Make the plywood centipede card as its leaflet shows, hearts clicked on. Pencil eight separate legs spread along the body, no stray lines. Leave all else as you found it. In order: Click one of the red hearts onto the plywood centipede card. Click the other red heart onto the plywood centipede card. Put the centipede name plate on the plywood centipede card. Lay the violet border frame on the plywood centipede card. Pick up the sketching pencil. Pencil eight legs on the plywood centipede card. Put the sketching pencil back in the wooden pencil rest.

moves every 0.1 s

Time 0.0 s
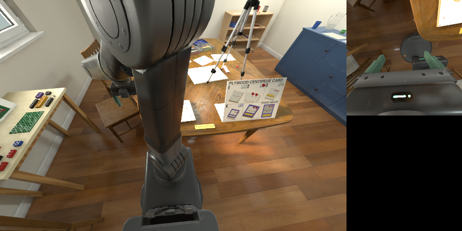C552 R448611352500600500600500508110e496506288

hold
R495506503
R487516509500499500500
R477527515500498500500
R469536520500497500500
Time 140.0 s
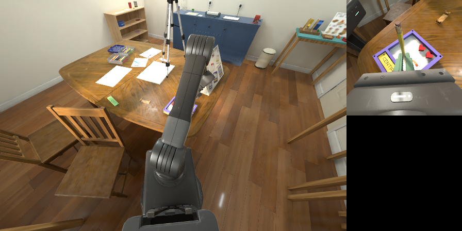C552 R522657404431564467457500590007e527551369

hold
R489500508
R480501516
R484504513
R494506504
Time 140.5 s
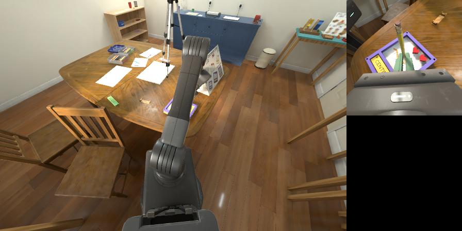C552 R516658409431564467456500590007e524553371

R498504500
R496501500
R494501500
R493501500
R493501501
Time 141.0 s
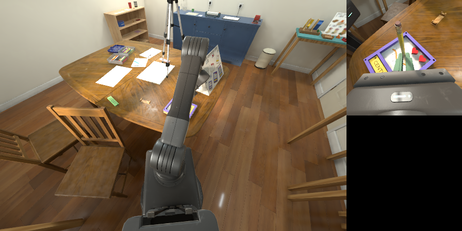C552 R514659410431565467457500590007e523553372

R493501501
R493501501
R492501500
R493501500
R493501500
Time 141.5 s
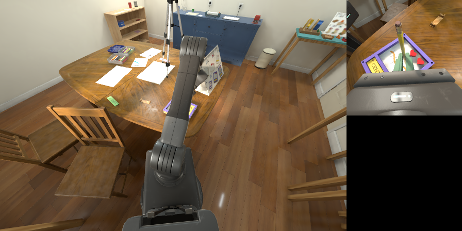C552 R512659410431564467456500590007e522553372

R495497500
R499494500
R511494502
R520498505
R515504504
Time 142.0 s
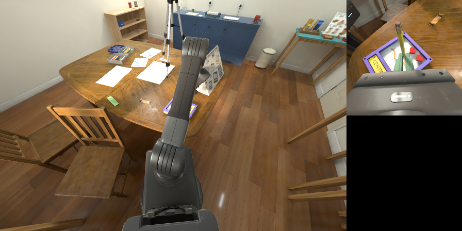C552 R516657412431564467457500590007e524554372

R505506501
R501504498
R502501497
R504501496
R505501496
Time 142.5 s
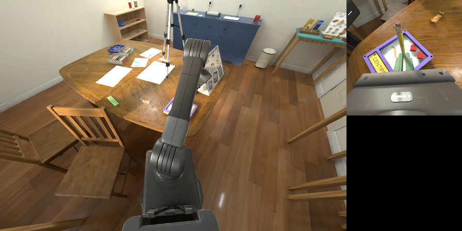C552 R518659412430564467457499590007e526555373

R505501496
R504501495
R504501495
R505501495
R505501496
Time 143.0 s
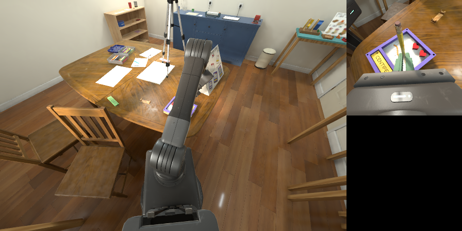C552 R521659410430564467457499590007e527555372

R504501496
R502497497
R501493497
R499489498
R499488499
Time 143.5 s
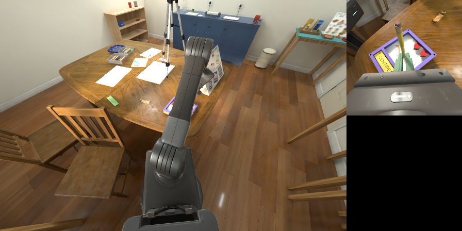C552 R522656409431564467457500590007e527553371

R499489499
R499490499
R499493499
hold
hold
hold
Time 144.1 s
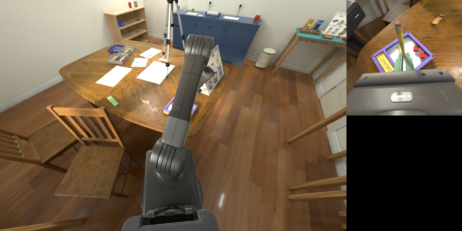C552 R522652409431564467457500590007e527551369

R497494500501501499500
R492490501502502496500
R480494504504505490500
R467503508507509483500
R454509512509513476500
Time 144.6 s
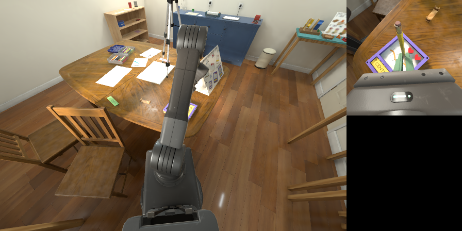C552 R511652412442579479466500594007e518542364

R446511514509516470500
R443511515508518466500
R444510514507518465500
R445509513504517467500
R446508512502517468500
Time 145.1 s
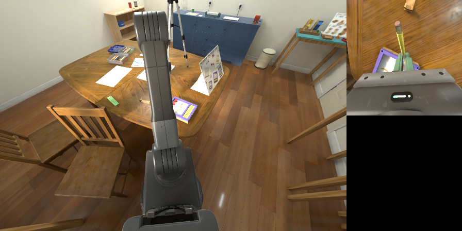C552 R481657420496600499499501600007e485532356

R447508511501516468500
R447508510499516468500
R449510508497517470500
R453512507495516472500
R460515505494513476500
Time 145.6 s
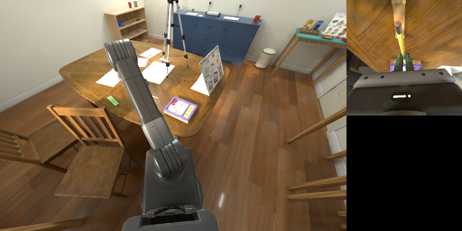C552 R453663425549586487527498596007e452553363

R468519503494511481500
R481521501495507488500
R493521499497504495500
R499513499
R500504499500500500500
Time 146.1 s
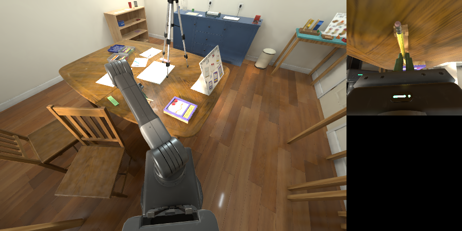C552 R446672426561576478536499593007e440575369

hold
hold
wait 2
R502499499
R503499500
hold
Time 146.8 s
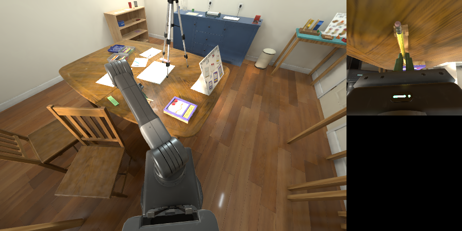C552 R446672426561576478536499593007e440575369

hold
R501499499
hold
R501502499
R501510499
R500515499
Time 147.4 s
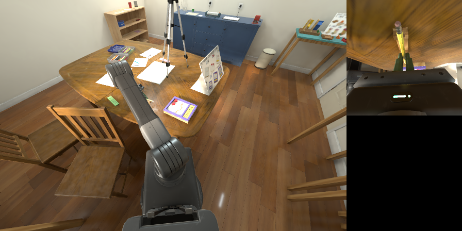C552 R446675426561576478536499593007e440577370

R500513499
R500508500500500500519
R501503500
R501501499
hold
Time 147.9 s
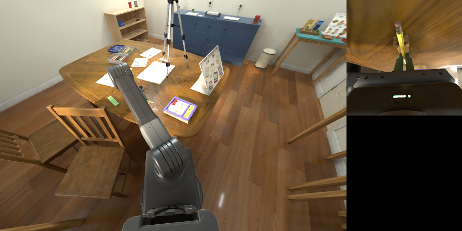C552 R446679426561576478536499593015e439580370

hold
hold
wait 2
R501487499
R501475498500500501500
R502467494501500503500
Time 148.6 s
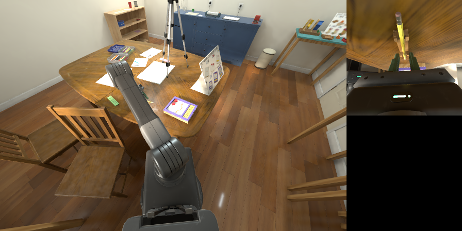C552 R446674426560577478536499593026e440576369

R505465488502500505540
R507464480503500508540
R508465474504500510540
R508469474504501510540
R507474477504501509534
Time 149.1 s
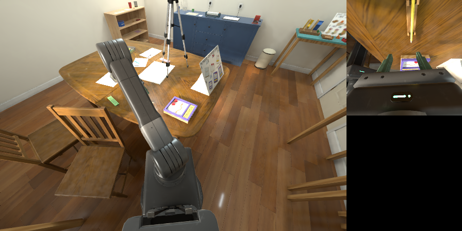C552 R449655416548586483536498593066e449550358

R505481483503500507500
R504487489501500505500
R502494494
hold
hold
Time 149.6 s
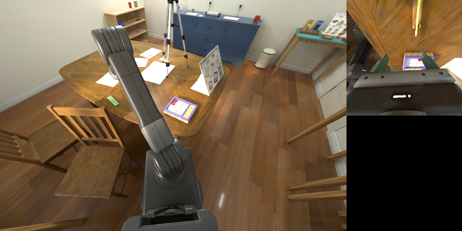C552 R450650410541590485536499593089e453540352

hold
hold
hold
hold
hold
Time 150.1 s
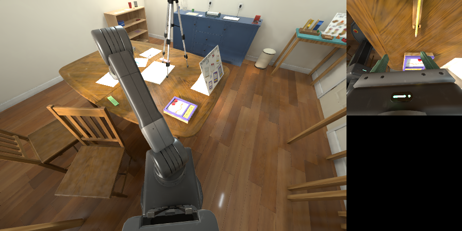C552 R450650410542590485536499593089e453541352

hold
hold
hold
hold
hold
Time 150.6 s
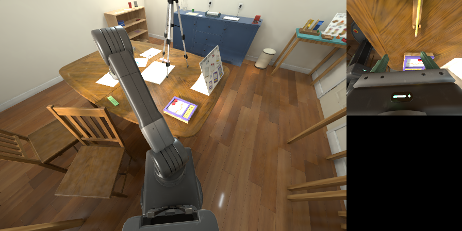C552 R450650410542590485536499593089e453541352

done
